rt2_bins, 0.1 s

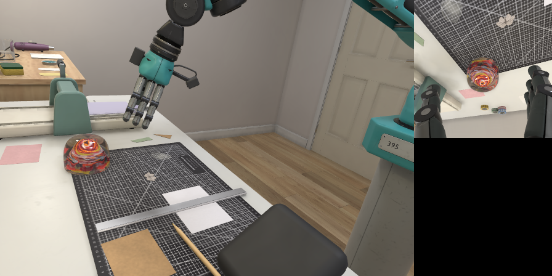R 673 -298 145, 33 -15 -93, 33 94 -4, 106, tips 0 -64 122, 19 62 123, 0 62 123, -19 62 123. Camera 856 262 325, -51 -78 -37, -85 51 12

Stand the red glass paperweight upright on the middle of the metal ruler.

0 136 125 121 127 123 123 0 128 128 128 128 128 128 128 128 128 128 128 128
